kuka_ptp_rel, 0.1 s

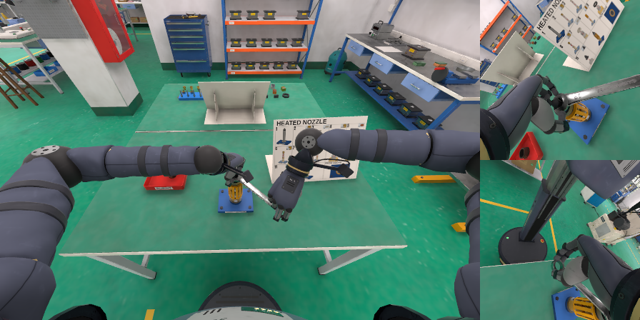R joints 92 45 -108 112 125 -72 -92, 353 -131 200, -2 1 -100, -84 55 2, 19, tips 14 28 124, 23 60 126, 6 63 125, -10 43 56, -22 42 51. L joints 77 32 -94 115 41 -66 65, 495 17 184, 2 -1 -100, -88 47 -2, 23, tips 15 -21 107, 16 -74 108, 7 -45 63, -10 -43 56, -22 -42 51. Torso joints 774. Base. Head 0 48. Camera 129 2 684, 67 0 -74, 0 -100 0

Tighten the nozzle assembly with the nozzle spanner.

R: PTP_REL {A1 0.11, A2 0.60, A3 0.01, A4 0.38, A5 -0.05, A6 -0.25, A7 -0.08}
R: GRIP(4.1)
L: PTP_REL {A1 0.06, A2 -0.57, A3 -0.03, A4 -0.09, A5 -0.05, A6 -0.31, A7 0.39}
L: GRIP(8.8)
